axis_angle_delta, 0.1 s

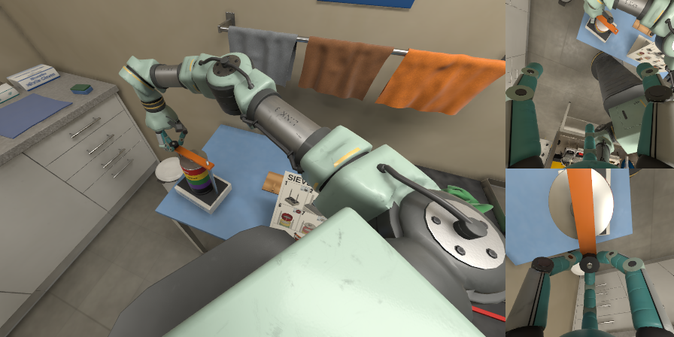R 642 -50 1065, -1 -1 -100, 17 99 -1, 26, tips 0 -22 147, 18 10 147, -18 11 147. L 478 70 1532, 0 0 -100, 0 -100 0, 142, tips 0 82 147, 71 -41 147, -71 -41 147. Base. Head -32 52. Camera 92 -40 1531, 52 -33 -79, -53 -85 0

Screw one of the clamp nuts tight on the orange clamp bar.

right position: 0.0 0.0 0.1; rotation: 0.00 0.00 -1.00 25.0; gripper: 1.1; thumb: 0.0 0.7 -0.2; index: -0.9 -0.4 -0.4; middle: 0.8 -0.6 -0.4
left position: 0.0 0.0 0.0
base: 0.0 0.0 0.0
